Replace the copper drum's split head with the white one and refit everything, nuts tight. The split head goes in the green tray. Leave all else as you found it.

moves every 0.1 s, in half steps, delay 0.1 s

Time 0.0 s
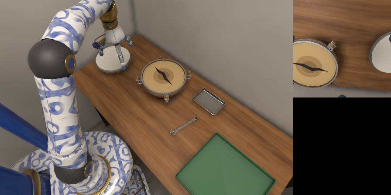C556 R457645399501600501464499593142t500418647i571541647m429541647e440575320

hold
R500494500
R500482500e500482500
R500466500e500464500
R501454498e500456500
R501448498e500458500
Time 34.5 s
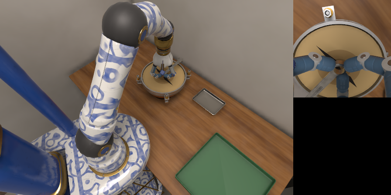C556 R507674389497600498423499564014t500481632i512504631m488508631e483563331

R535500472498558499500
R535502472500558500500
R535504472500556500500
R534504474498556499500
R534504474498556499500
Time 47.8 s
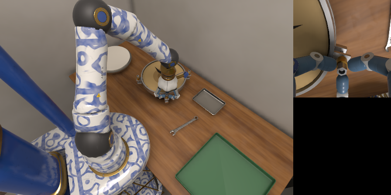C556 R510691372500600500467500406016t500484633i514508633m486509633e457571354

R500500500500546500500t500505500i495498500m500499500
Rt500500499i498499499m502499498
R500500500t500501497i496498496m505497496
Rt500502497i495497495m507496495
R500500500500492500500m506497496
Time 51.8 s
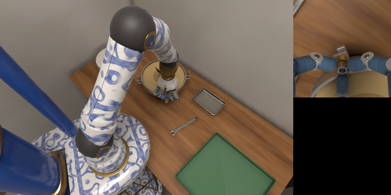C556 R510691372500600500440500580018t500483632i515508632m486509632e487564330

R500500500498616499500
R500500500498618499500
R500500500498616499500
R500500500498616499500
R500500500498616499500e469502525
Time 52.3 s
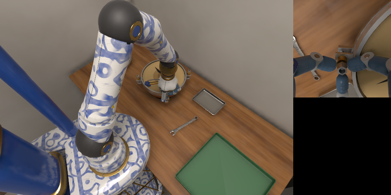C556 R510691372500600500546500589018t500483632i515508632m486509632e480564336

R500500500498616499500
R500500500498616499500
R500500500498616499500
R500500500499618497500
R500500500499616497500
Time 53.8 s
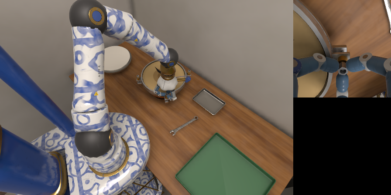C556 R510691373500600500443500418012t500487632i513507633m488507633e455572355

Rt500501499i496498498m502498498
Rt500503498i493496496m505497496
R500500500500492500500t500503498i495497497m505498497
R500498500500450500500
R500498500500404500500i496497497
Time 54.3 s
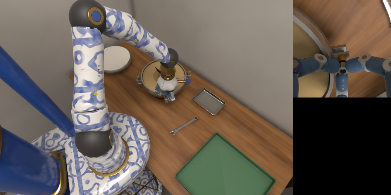C556 R510691373499600500447500415010t500488632i512507632m489506632e457571354

R500498500502384501500m504498497
R500498500502382501500t500503498i495496496m505498496
R501498498502384501500i494496496m506497496
R501498498500384500500
R500498500499382502500
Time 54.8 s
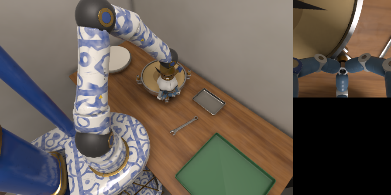C556 R510691372500600500551500414009t500488632i512506632m489506632e465567347

R500498500501382503500
R502498501501384503500
R500498500502382501500
R500498500502384501500
R500498500501384503500e523496481
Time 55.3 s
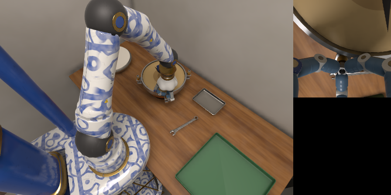C556 R510691372501600500600499509009t500488632i511506632m489506632e473564340

R500498500501384503500
R500498500502384501500
R500498500502382501500
R500496500501384503500
R500496500499384502500
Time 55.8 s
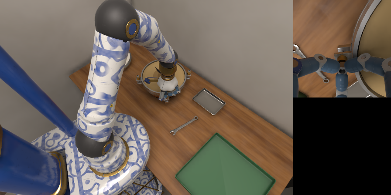C556 R510691372500600500535500594009t500487632i511506632m489506632e481564335

R501498498502382501500
R499498497502382501500
R499496497502384501500
R498496499502384501500
R499496497502386501500i496497497m505498497e520502482
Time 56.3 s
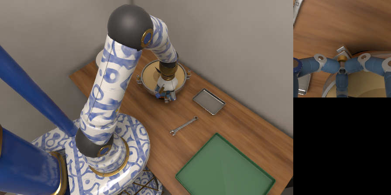C556 R510691372500600500439500580009t500488632i512506632m489506632e487564330

R501496498500402500500t500501499i499499499m502499499
R501496498501420498500t500499500i501500500m500500499
R501496498502454501500t500498500i501501500m499501500
Rt500498500i502501499m499501499
Rt500497500m499501499
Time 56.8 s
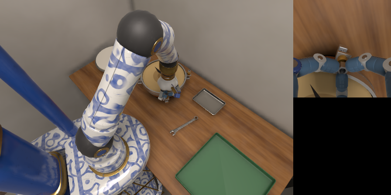C556 R510690372500600500400500510013t500486632i513507633m487507633e492565326

Ri502501500m499501499
R498500499500508500500
R498502499498550499500
R500500500498594499500
R500500500500614500500m499500500
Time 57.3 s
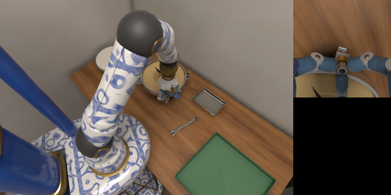C556 R510691372500600500403500526017t500484632i515508632m486508632e490565327

R498500499500616500500t500499500
R498500499498616499500m499501500
R500500500498616499500
R500500500498618499500
R500500500498618499500i500501500
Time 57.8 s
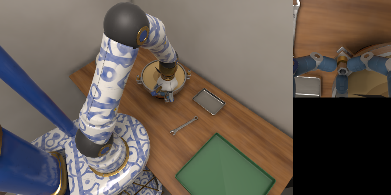C556 R510691372500600500479500598018t500483632i515508632m485509632e483564332

R499500502498616499500t500500501
R500500500500618500500
R500500500500616500500
R500500500498618499500
R500500500498616499500
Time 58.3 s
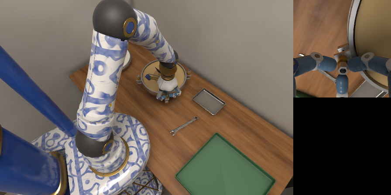C556 R510691372500600500580500560019t500483633i515509632m485509632e476564338

R498500499499616497500
R498500499499616497500e464506525
R500500500500616500500
R500500500500616500500
R500500500498618499500
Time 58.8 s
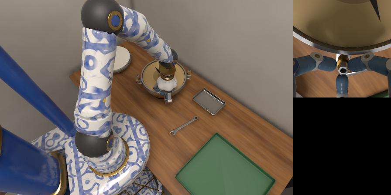C556 R510691372500600500583500444019t500483633i515509632m485509632e467566345

R500500500499616497500
R500500500499616497500
R498500499498618499500
R499498502498612499500t500503500i498498501m502499501
R500500500499598497500t500505500i496497501m504498501
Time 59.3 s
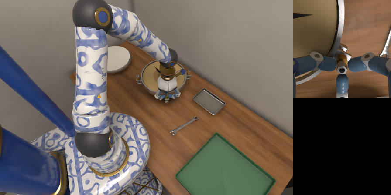C556 R510691372500600500486500401018t500483633i515509632m485509632e458570352

R500500500501578498500t500505500i496497500m504497500e472516520
R500500500500546500500t500500499i495497500m505497500
Rt500499499i499500499m505497499
Rt500501499i498499498m501500499
Rt500504498i496498496m503499497
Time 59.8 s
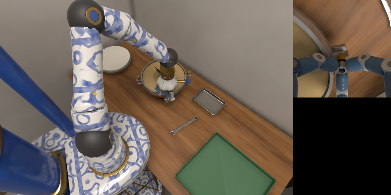C556 R510690372500600500441500419011t500485633i512506634m489506633e454572355

R500500500500492500500t500506498i493496496m504498496
R500500500500450500500
R501498498500404500500t500504498m504497497
R499498497502386501500i494496496
R498498499501384503500t500504497m505497496
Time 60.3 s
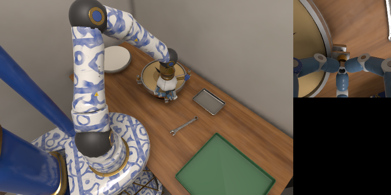C556 R510691372501600500486500401009t500487633i511506633m489506632e459569351

R500498500499382502500t500505497i493496495m506496496
R500498500502380501500
R498498499502382501500i493495495m506496496
R498498499501382503500
R498498499501382503500
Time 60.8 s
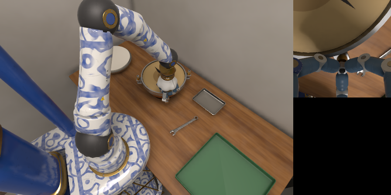C556 R510691372501600500583499445009t500487632i511506633m490506632e468565344

R498498499502384501500
R498498499502382501500
R498498499499382502500
R498498499499384502500
R498498499502382501500
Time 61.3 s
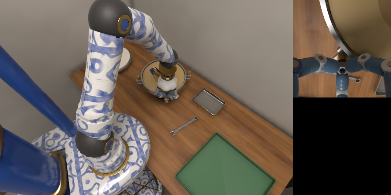C556 R510691372501600500591500541009t500488632i511506633m490506632e474564339

R498498499502384501500
R499498497500386500500e519500483
R499498497499382502500
R499498497501384503500
R499498497502384501500
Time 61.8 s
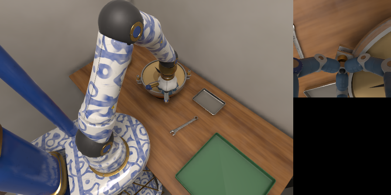C556 R510691372501600500502500600009t500488632i511506633m489506632e481564334

R499498497502382501500
R499498497500384500500
R499496497500386500500t500503498i495496496m506497496
R499496497502402501500t500501500i498499499m502499499
R502498497502422501500t500499500i501500500m499500500
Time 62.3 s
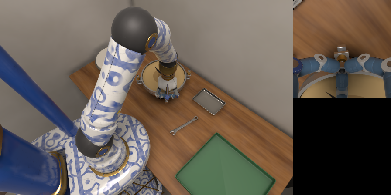C556 R510691372501600500411501545009t500487633i511506633m489506633e489565328

R501498498500456500500i501501500m499501500
R501498498500486500500t500498499i502500499m499501499
Rt500497499i502501499m499501499
Rt500497500i503501500m498501499
R498500499500508500500i502501500m498501499
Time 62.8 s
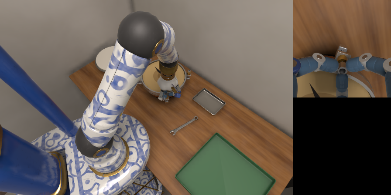C556 R510690372500600500400500510014t500485632i513507633m486508633e492565325

R498500499500550500500
R500500500498594499500i501501500e472494523
R499500502497612501500
R499500502500616500500
R500500500498616499500
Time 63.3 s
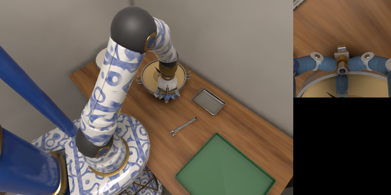C556 R510690372500600500430500572019t500483633i515509633m485509632e486564330

R500500500498616499500
R500500500500616500500
R500500500500616500500
R500500500498618499500
R500500500498616499500
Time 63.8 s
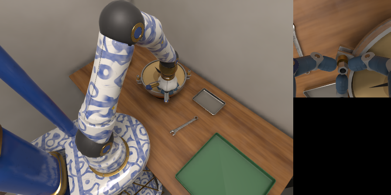C556 R510690372500600500524500597019t500483633i515509633m485509632e480564334

R500500500498616499500
R500500500498614499500
R500500500498616499500e468504523
R500500500499616497500
R500500500499614497500
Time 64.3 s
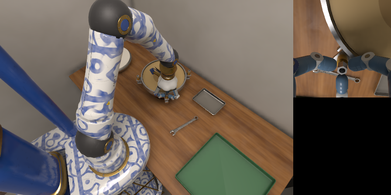C556 R510690372500600500599500511019t500483633i515509633m485509632e471565341

R500500500501616498500
R500500500501616498500
R498500499498612499500t500503500i497498500m502499501
R500500500498588499500t500505500i495497500m504498501
R501498503500556500500t500505500m504498500
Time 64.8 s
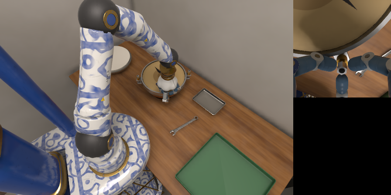C556 R510690372500600500564500423018t500483633i515509633m485509632e465566346

R500498500500528500500t500505500i495497500m505497500
Rt500500499i498499498m502499498
Rt500502498i495497496m504498497
Rt500504496i493496494m506496495
R500500500500490500500t500505496i492495494m507496495
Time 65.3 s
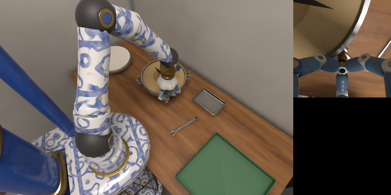C556 R510690372500600500541500409011t500487633i511507633m488507633e464567348

R500500500500450500500
R498498499500406500500i493496495
R499498497502386501500
R499498497502382501500
R499498497501384503500e523492481
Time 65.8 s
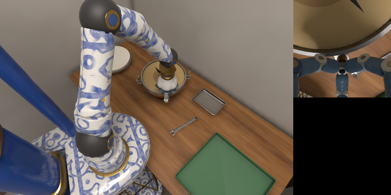C556 R510690372500600500585500448009t500488632i511506632m489506632e468566344

R501498498501382503500
R501496498502380501500
R499496497502382501500
R499498497500384500500
R501496498500384500500
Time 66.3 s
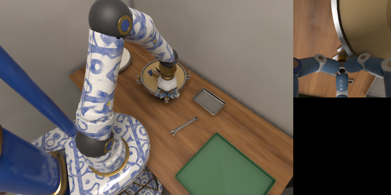C556 R510690372500600500584500555009t500488632i511506633m489507632e475564338

R501496498501384503500
R501496498501382503500
R499496497502384501500
R499496497502384501500
R501496498502382501500
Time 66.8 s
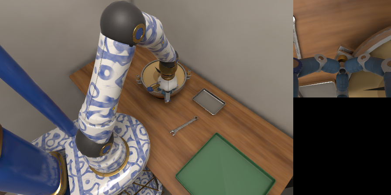C556 R510690372500600500477500597009t500488632i511506633m489507632e484564331

R501496498502386501500t500504498m506495496
R501496498500404500500
R499496497500428500500
R499496497502458501500m506496495
Re496496500
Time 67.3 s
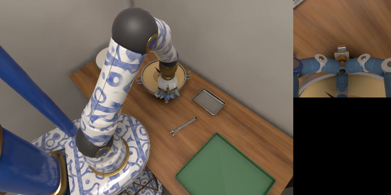C556 R510690372500600500410500544009t500488632i510506632m488506633e489564327

R500500500500500500500
Rt500503498i494497496m505496496
Rt500502499i495498497m504497498
R500498500
R500490500m504497497
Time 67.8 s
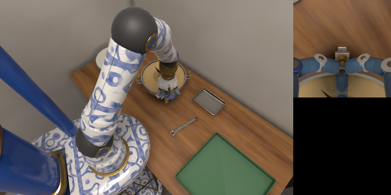C556 R510690372500600500409500542009t500488632i510506632m488506632e488564328

R502482497500502500500
R509472485500510500500
R519466467500520500500
R538476441500534500500
R552492421500546500500
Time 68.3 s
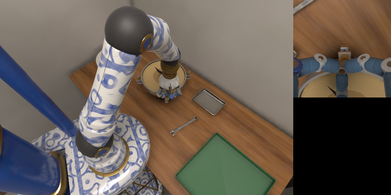C556 R513684366500600500414500552009t500488632i510506632m488506632e485560321

R557508413499552502500
R559520409497554501500
R556536410498554499500
R555548416498554499500t500503498i495497497m505497497
R550560425498552499500t500504497i494497496m505497496
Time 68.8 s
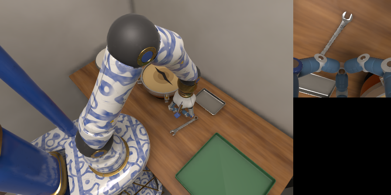C556 R527688345500600500446500584009t500488632i510506632m488506632e490561315

R543574432498554499500i494496496m506496496
R533586445500554500500
R524596460501552498500
R513590478499544497500i493497495
R506578490498536499500
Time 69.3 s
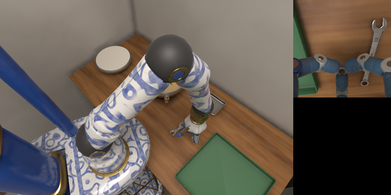C556 R537709328499600501493499600009t500488632i511505632m489506632e507573315

R501556498498520499500
R500538500t500503498i495498497m504497497
R499518502501500498500t500501499i498499499m502499499
R499506502501500498500t500499500i501500500m499500500
Rt500499500i501501500m499501500
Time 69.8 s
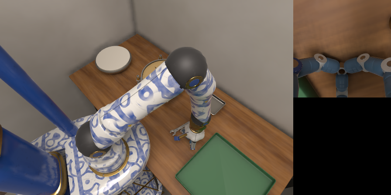C556 R538723326500600500510500599009t500487632i511506632m489506632e516584319

Rt500498500i502501500m498501500
Rt500498500m498501500
Rt500496500i503502500m497502500
Ri504502500
Rt500497500i503502500
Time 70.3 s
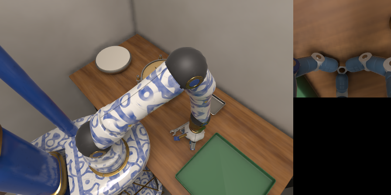C556 R538723327500600500511500599016t500484632i513507633m486508632e515584319

Rm499501500
hold
hold
hold
R500470500t500499500i501501500m499501500
R499438502500498500500
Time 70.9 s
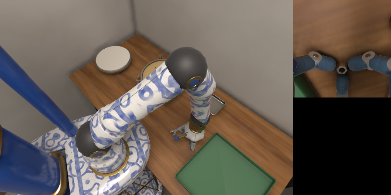C556 R538722327500600500511500599021t500481632i516509633m484510633e515584319

R495416509500496500500
R490408517499494502500m499500500
R482406531499492502500
R474414543499492502500
R464422556499492502500
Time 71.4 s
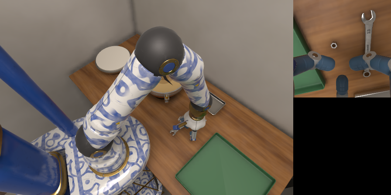C556 R535699332501600500506500600024t500480632i517510633m483510633e501568316

R458434566500492500500
R454446573500492500500
R451458578499494502500
R449470581499494502500
R447478585499492502500
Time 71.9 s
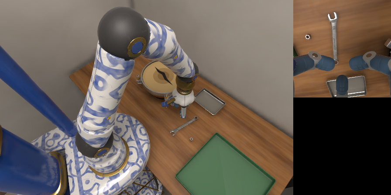C556 R522683353501600500498500600024t500480632i517510633m483510633e482559321

R447490585501492503500e477504535
R450502580502494501500
R463516557502496501500
R477524535502496501500
R488516516
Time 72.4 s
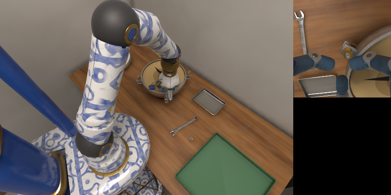C556 R511684371500600500493500600024t500480632i517510633m483510633e479560329

R497504505
R500500500
hold
R500504500
R500518500
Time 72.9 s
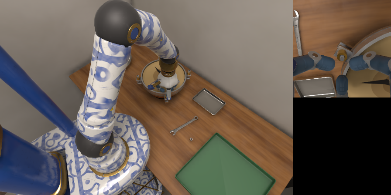C556 R510686372500600500492500600024t500480632i517510633m483510633e480562331

R500536500t500503500i497499500m502499500
R500538500t500505500i496497500m504498500
R501530498i496497500
R501516498t500504501i496497500m504497500
Rt500503501i495498500m504497500
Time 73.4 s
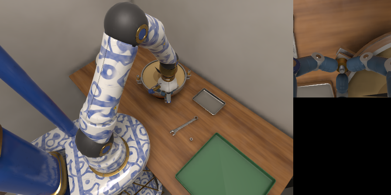C556 R510694372500600500492500600014t500485632i513507633m486508633e483566335

R500500500t500498500i500501500m502499500
Rt500501498i496498497m503498497
Rt500504496i493496494m507497494
Rt500506496i492495494m507496494
R500492500t500504498i494497496m505498497
